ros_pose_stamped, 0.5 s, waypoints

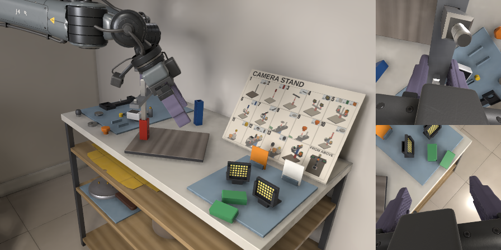R 349 -309 277, 53 0 -85, 0 -100 0, 94. L 252 160 186, 0 0 -100, -97 23 0, 31. Base. Camera 310 -936 511, 8 92 -39, 100 -7 4
right_pose: {position: {x: 0.3494, y: -0.3094, z: 0.2765}, orientation: {x: 0.961, y: 0.001, z: 0.276, w: 0.001}}
right_gripper: {position: 0.0940}
left_pose: {position: {x: 0.2525, y: 0.1597, z: 0.1863}, orientation: {x: -0.621, y: 0.784, z: -0.002, w: 0.000}}
left_gripper: {position: 0.0314}
base: {forward: 0.0000, left: 0.0000, turn_left: 0.000}

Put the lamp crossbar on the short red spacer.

right_pose: {position: {x: 0.3491, y: -0.3103, z: 0.2767}, orientation: {x: 0.961, y: 0.001, z: 0.276, w: 0.001}}
left_pose: {position: {x: 0.2521, y: 0.1590, z: 0.1220}, orientation: {x: -0.621, y: 0.784, z: -0.005, w: -0.001}}
left_gripper: {position: 0.0000}
base: {forward: -0.0001, left: -0.0001, turn_left: 0.000}
